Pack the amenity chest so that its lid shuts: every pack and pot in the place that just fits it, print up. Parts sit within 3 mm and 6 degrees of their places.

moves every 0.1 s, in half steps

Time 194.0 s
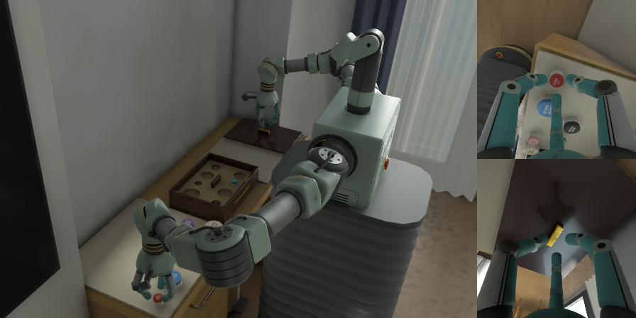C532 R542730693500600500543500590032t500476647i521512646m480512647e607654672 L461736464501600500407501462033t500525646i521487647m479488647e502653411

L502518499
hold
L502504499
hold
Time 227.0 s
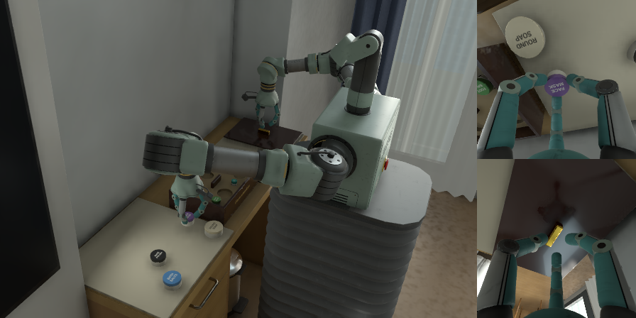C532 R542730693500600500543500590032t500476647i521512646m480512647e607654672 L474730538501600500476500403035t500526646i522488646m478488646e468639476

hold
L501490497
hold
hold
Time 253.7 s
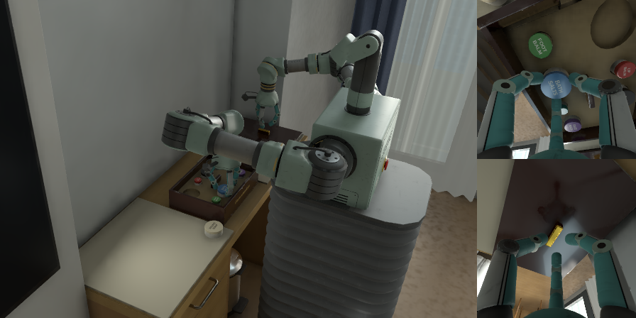C532 R542730693500600500543500590032t500476647i521512646m480512647e607655672 L502731576499600499403499524044t500529646i527485646m474485646e473648517

hold
hold
hold
Lt500496499i494503498m506503498
Lt500499500i499500500m501500500
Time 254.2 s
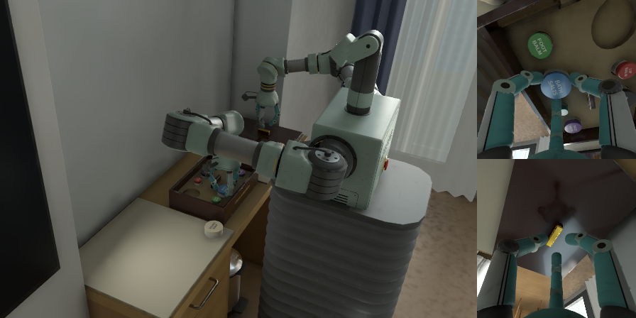C532 R542730693500600500543500590032t500476647i521512646m480512647e607655672 L502732576499600499403499524045t500530646i527484646m474485646e473648517

Lt500502500i501499500m499499500
Lt500503500i502499500m498499500
Lm498499500
hold
L500492496t500501500
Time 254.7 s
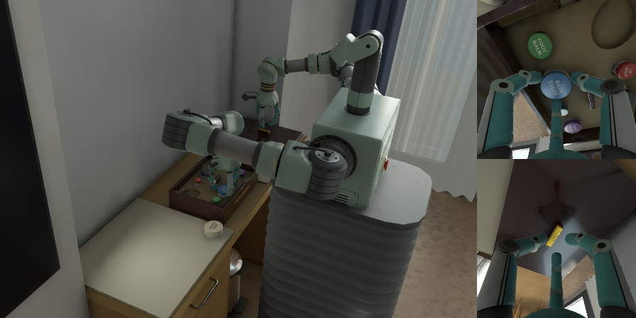C532 R542730693500600500543500590032t500476647i521512646m480512647e607655672 L502732576499600499403499524051t500533646i529483646m471483646e473648517

L502482495t500501500m499500500
L501468484t500502500i501500500m499499500
L502456468500496500500
L500450440500494500500
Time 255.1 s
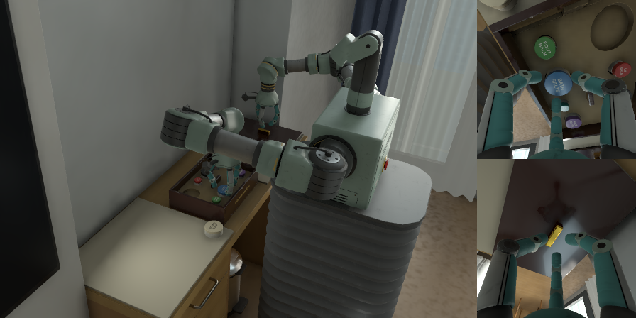C532 R542730693500600500543500590032t500476647i521512646m480512647e607655672 L502727573499600499403499523053t500535646i530483646m470483646e473645515

L499450411502488499500
L499456383502484499500
L499466365502480499500
L499482356502480499500
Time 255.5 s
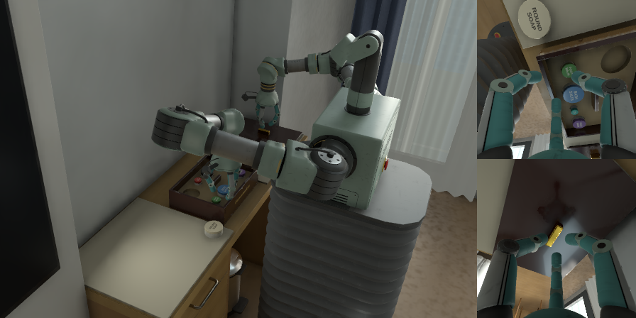C532 R542730693500600500543500590032t500476647i521512646m480512647e607655672 L501721556499600500401499515053t500535646i530483646m470482646e470638501

L499500356501478497500
L501524373501480497500
L501546402
L502558435500490500500
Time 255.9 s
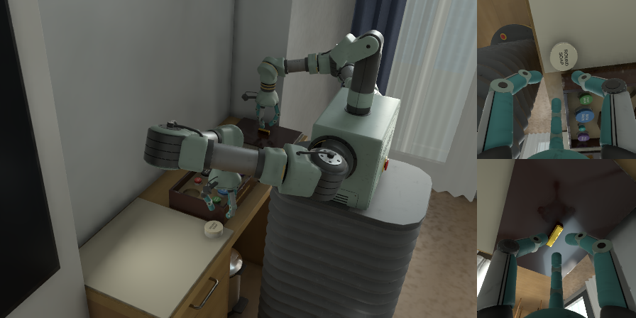C532 R542730693500600500543500590032t500476647i521512646m480512647e607655672 L501725538500600501400500505053t500535646i530483646m470482646e468639482

L502556463
L501542484
L501524493
hold
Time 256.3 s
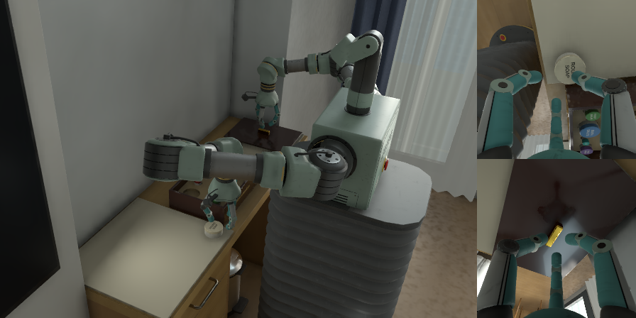C532 R542730693500600500543500590032t500476647i521512646m480512647e607655672 L501732535500600500400500503053t500535646i530483646m470482646e467646479

hold
L501500497
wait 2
Lt500509501i497501501m502502501
hold
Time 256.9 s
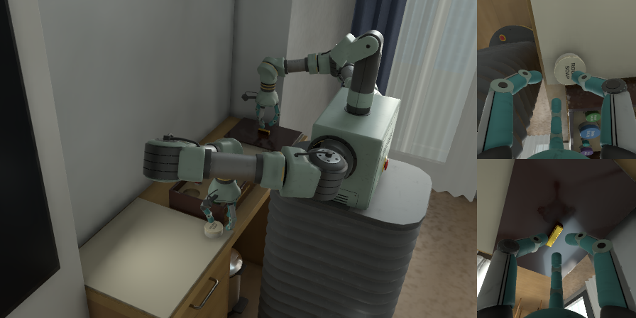C532 R542730693500600500543500590032t500476647i521512646m480512647e607655672 L501732535500600500400500503054t500537647i530483646m470483646e467646479

Lt500509501m503502501
Lt500509500i497502501
Lt500510500m503501501
Lt500510500i497502501m503502501
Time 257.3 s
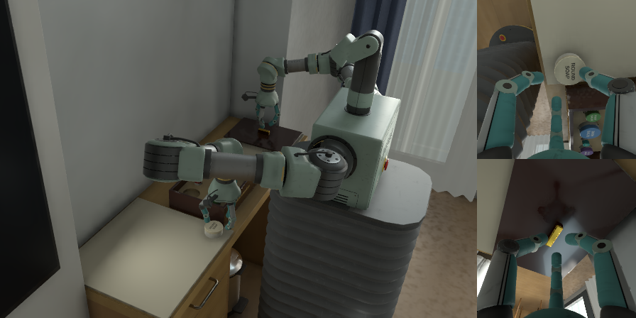C532 R542730693500600500543500590032t500476647i521512646m480512647e607655672 L501732535500600500400500503058t500549647i526485648m473485647e467646479

Lt500510500i497502501
Lt500510499m503502501
Lt500509499i496502500m503502500
Lt500507500i496502500m504502500
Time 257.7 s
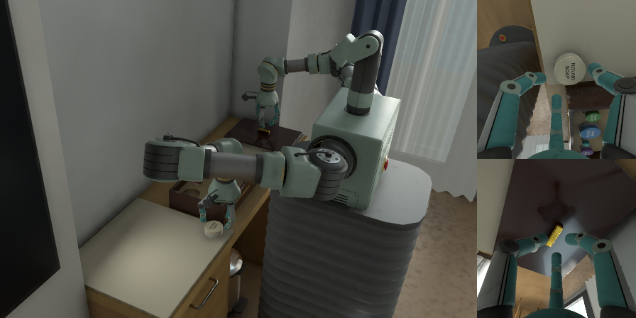C532 R542730693500600500543500590032t500476647i521512646m480512647e607655672 L501732535500600500400500503061t500561647i523487649m476487649e467646479

Lt500504500i495503499m505502499
Lt500504500i495503499m505502499
Li495503499m504503499
Li495503499m504503499
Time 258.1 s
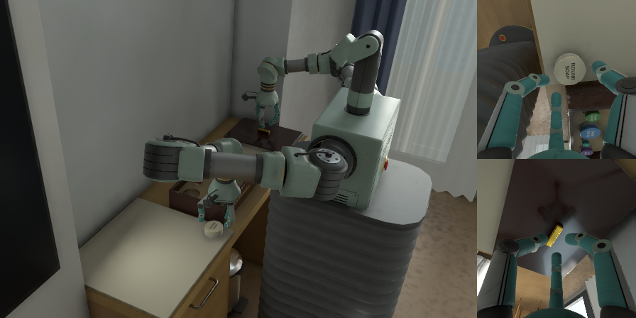C532 R542730693500600500543500590032t500476647i521512646m480512647e607655672 L501732535500600500400500503057t500567647i518490648m482489648e467646479

Li496503499m504503499
Li497502499m504502499
hold
hold
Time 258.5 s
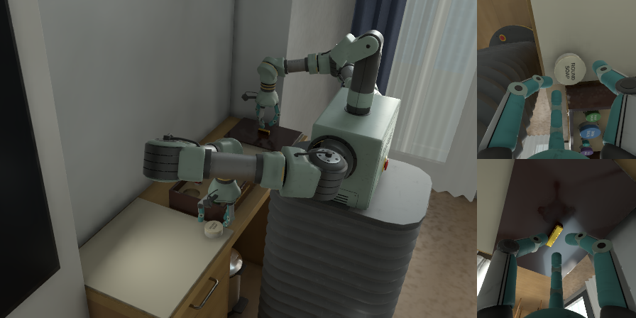C532 R542730693500600500543500590032t500476647i521512646m480512647e607655672 L501732535500600500400500503050t500567647i514492647m486492647e467646479

hold
L501510497t500501500
L501522497
L503532496499500498500
L503532496
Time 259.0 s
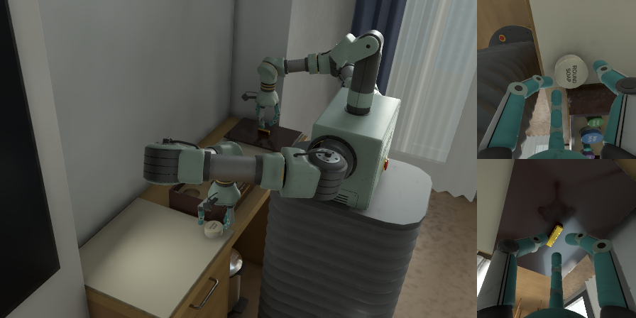C532 R542730693500600500543500590032t500476647i521512646m480512647e607655672 L501735535500600500400500503051t500568647i513492647m486492647e467649480

L501526497
L502518499
hold
hold
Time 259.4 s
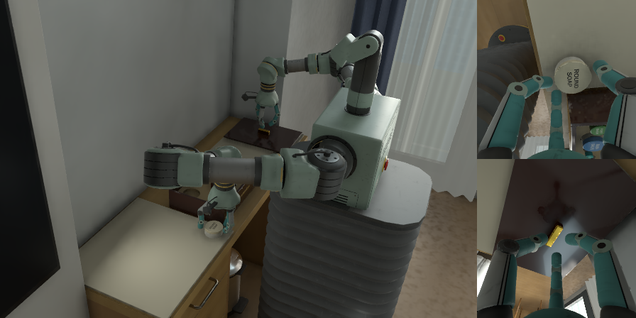C532 R542730693500600500543500590032t500476647i521512646m480512647e607655672 L501738535501600500400501503051t500568647i513492647m486492647e467652480

hold
hold
Lt500495501i499501500m501501500
hold
Lt500495501m501501500
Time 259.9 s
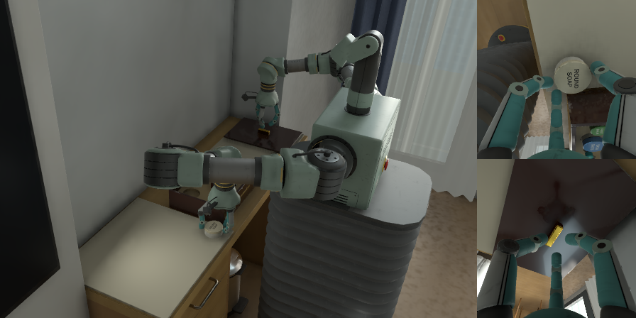C532 R542730693500600500543500590032t500476647i521512646m480512647e607655672 L501738535501600500400501503047t500564648i513493647m487493647e467652480

Lt500497500i499500500m501501500
Lt500497500m501501500
Lt500496500
Lt500496500m501500500
Lt500495500
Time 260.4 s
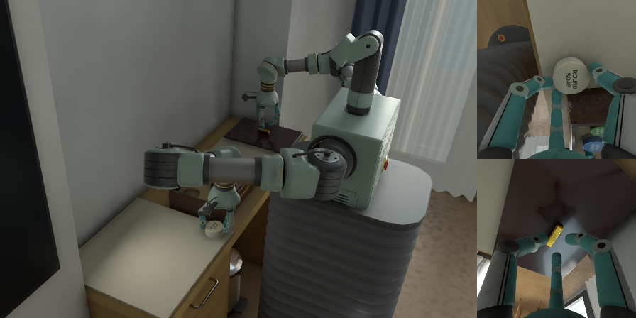C532 R542730693500600500543500590032t500476647i521512646m480512647e607655672 L501738535501600500400501503044t500561648i512493647m488493647e467652480

hold
Lt500495500i499501500m501501500
Li499502500
Lt500495500m501502500
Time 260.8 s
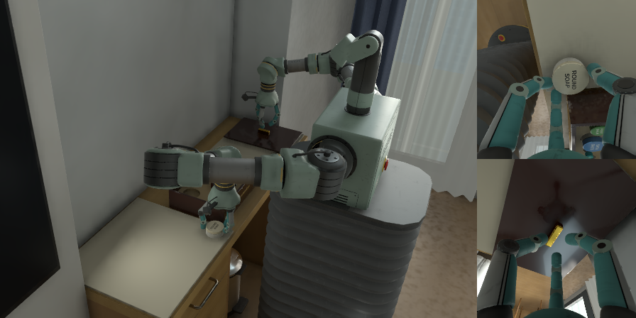C532 R542730693500600500543500590032t500476647i521512646m480512647e607655672 L501738535501600500400501503043t500559647i512492647m488492647e467652480

Li499503499m501503499
hold
L501498497
L501490497
L501480497
L501464497
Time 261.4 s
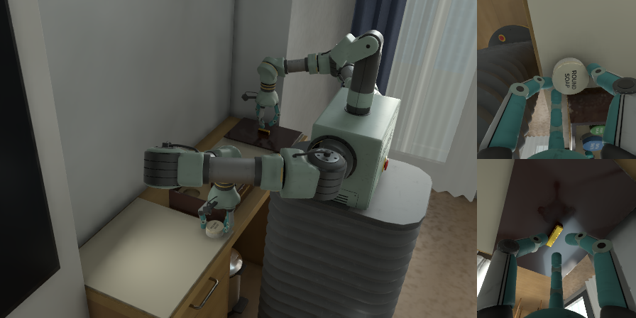C532 R542730693500600500543500590032t500476647i521512646m480512647e607655672 L501738535501600500400501503042t500559647i512492647m488493647e467651480

L501452497
L501446497
L501448497
L501462497
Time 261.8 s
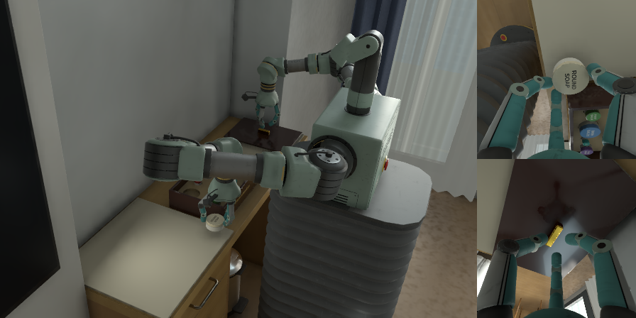C532 R542730693500600500543500590032t500476647i521512646m480512647e607655672 L501731535501600500400501503042t500559647i512492647m488493647e467645479

hold
hold
hold
hold
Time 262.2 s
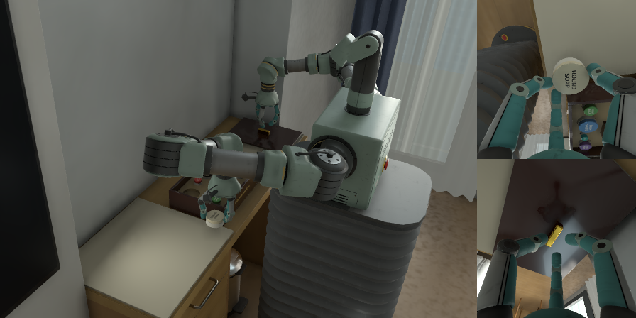C532 R542730693500600500543500590032t500476647i521512646m480512647e607655672 L501728535501600500400501503042t500559647i512492647m488493647e467643479

L495478509
L488460521
L478436542
L471424559
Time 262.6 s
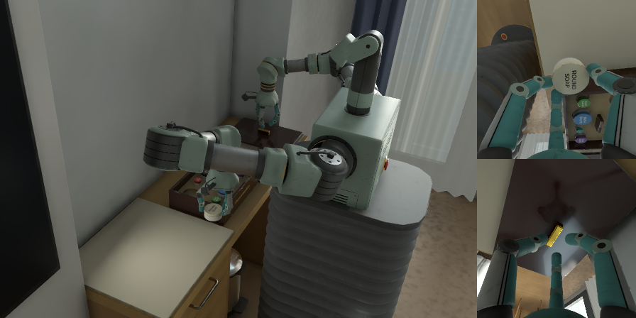C532 R542730693500600500543500590032t500476647i521512646m480512647e607655672 L499722539501600500400501503042t500559647i512492647m488493647e468639480

L457426581
L447440601
L438470615
L437498622
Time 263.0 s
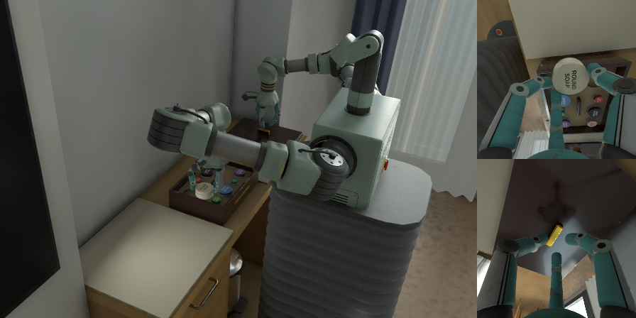C532 R542730693500600500543500590032t500476647i521512646m480512647e607655672 L491714554501600500400501503042t500559647i512492647m488493647e469632489

L440528614
L445546602
L458556578
L471560554
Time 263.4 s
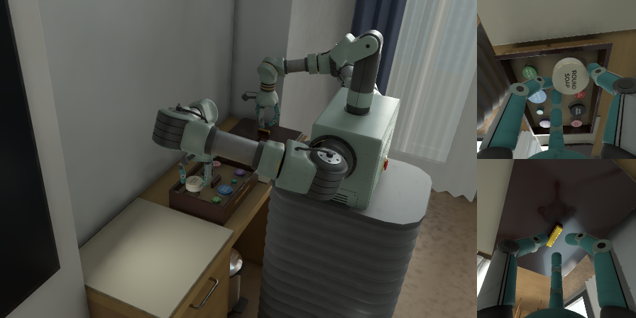C532 R541730693500600500543500590032t500476647i521512646m480512647e607655672 L482721570501600499400501503042t500559647i512492647m488493647e470639503

L485552529
L493538512
L499522503
hold
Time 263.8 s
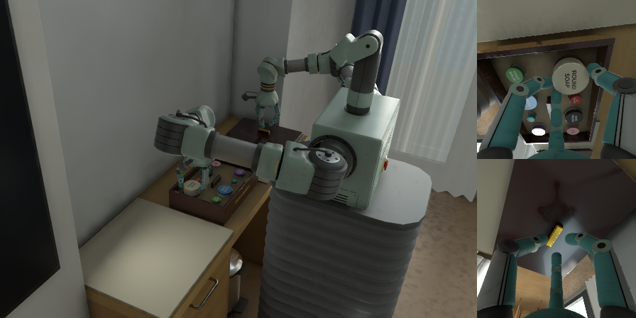C532 R542730693500600500543500590032t500476647i521512646m480512647e608655672 L481727573501600500400501503042t500559647i512492647m488493647e470645507

L501502497
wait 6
L500496496
hold
hold
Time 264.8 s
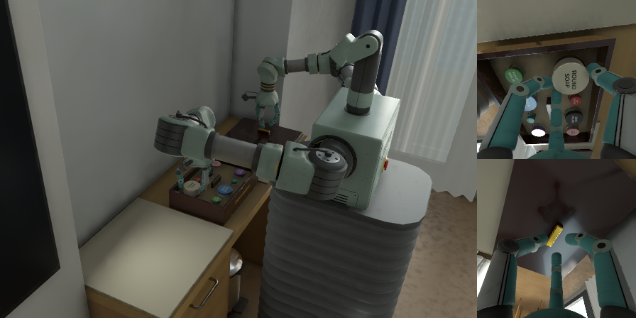C532 R542730693500600500543500590032t500476647i521512646m480512647e607655672 L481728573501600500400501503042t500559647i512492647m488493647e470645507

hold
hold
L499502498499500498500
L497504499500500496500
L497508499
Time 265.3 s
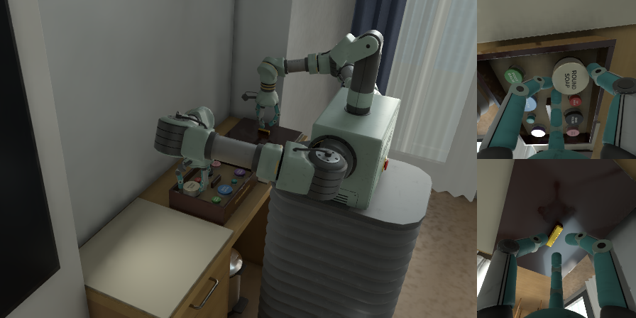C532 R542730693500600500543500590032t500476647i521512646m480512647e607655672 L481728573502600500400502503042t500559647i512492647m488493647e470646507

L497510499
L499510498
L501510497
L501510497
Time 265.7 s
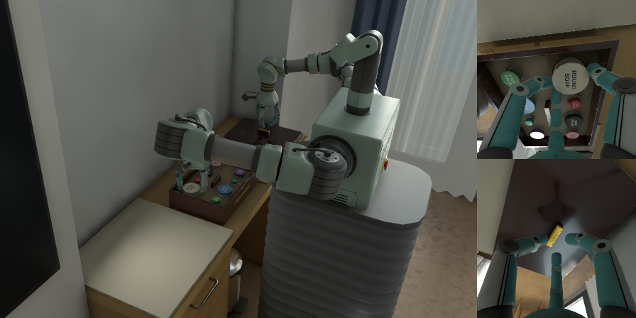C532 R542730693500600500543500590032t500476647i521512646m480512647e607655672 L480730573503600500400503503042t500559647i512492647m488493647e470648507

L503510496
L501508497
hold
L501502497
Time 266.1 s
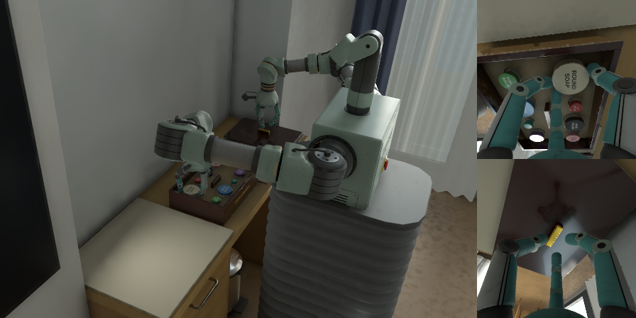C532 R542730693500600500543500590032t500476647i521512646m480512647e608655672 L480732573503600500400503503042t500559647i512492647m488493647e470649507

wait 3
Lt500504500i502500500m499500500
hold
Lt500504500i501500500
Lt500504499
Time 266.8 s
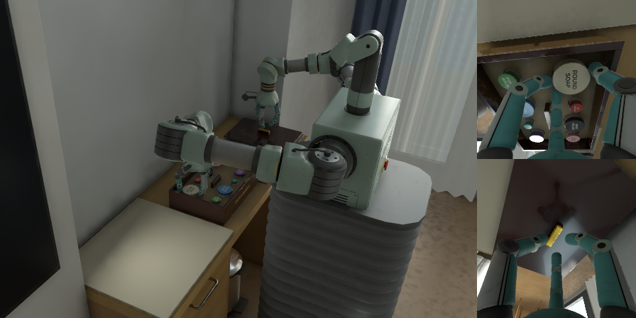C532 R542730693500600500543500590032t500476647i521512646m480512647e607655672 L480732573503600500400503503046t500563647i513492647m487493647e470649507

Lt500504499
Lt500504499
Lt500502500
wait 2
L500486496t500503500
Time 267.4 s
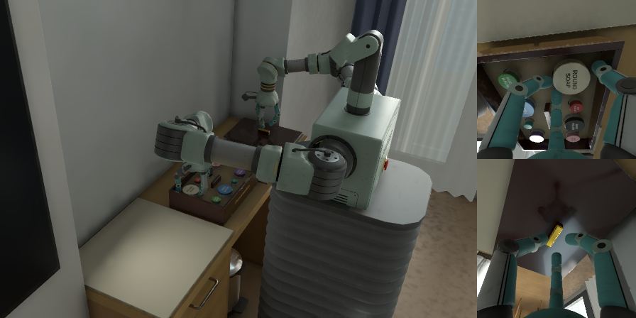C532 R542730693500600500543500590032t500476647i521512646m480512647e607655672 L480732573503600500400503503049t500567647i513492647m487493647e470649507

L499474494
L497454484t500504500
L493438468t500505499
L487422446t500506499
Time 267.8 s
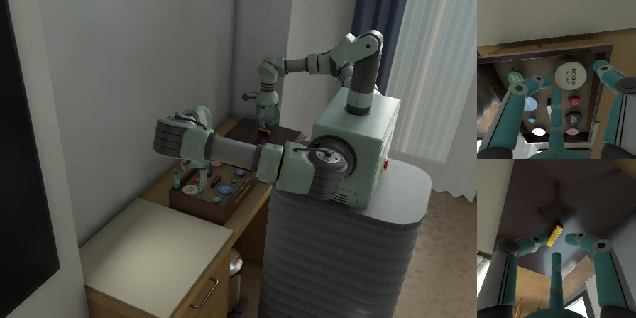C532 R542730693500600500543500590032t500476647i521512646m480512647e607655672 L479725570503600500400503503051t500570647i513492647m487493647e469646504

L481410425t500507499
L477404407499500498500t500501500
L475402394t500496501
L474404386t500494501
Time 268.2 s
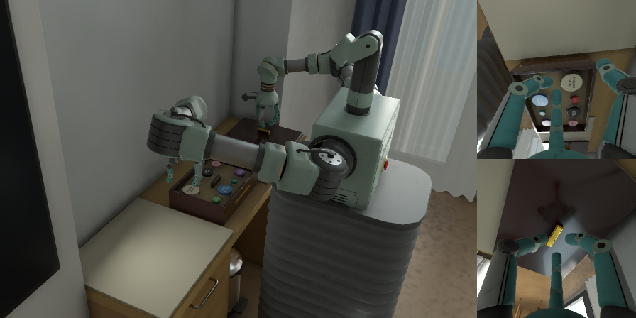C532 R542730693500600500543500590032t500476647i521512646m480512647e607655672 L476711557503600500400503503052t500571647i513492647m487493647e469636491

L472408382
L469414377t500498500
L469424373
L469444366t500499500
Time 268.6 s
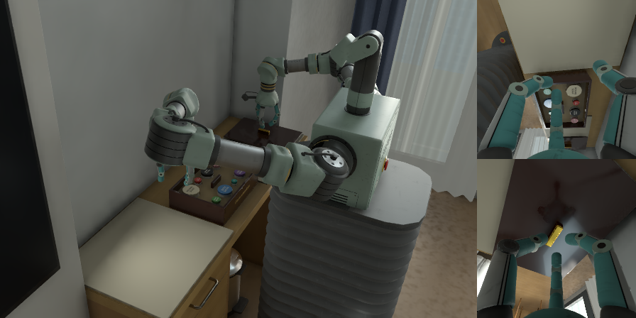C532 R542730693500600500543500590032t500476647i521512646m480512647e607655672 L471698538503600500400503503050t500568647i513492647m487493647e471629471

L468470365
L472516378
L477560402
L487588435
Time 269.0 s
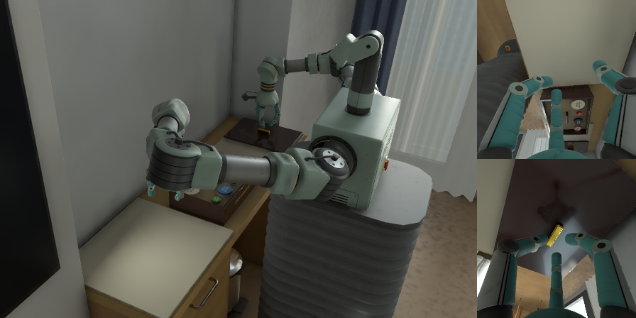C532 R542730693500600500543500590032t500476647i521512646m480512647e607655672 L467701521503600500400503503049t500568647i513492647m487493647e475631453

L492594464
L497580484
L501560493
L503536496
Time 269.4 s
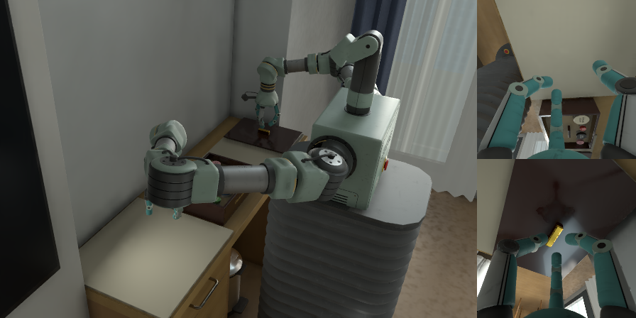C532 R541730693500600500543500590032t500476647i521512646m480512647e607655672 L466713518504600499400504503049t500568647i513492647m487493647e474640450

hold
hold
hold
hold
R501506497
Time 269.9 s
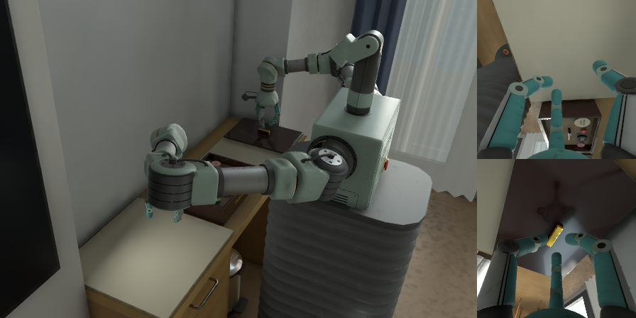C532 R542730693500600500543500590032t500476647i521512646m480512647e607655672 L466715518503600499400504503049t500568647i513492647m487493647e474642449

R501516497
R503528496
R503534496
R503534496
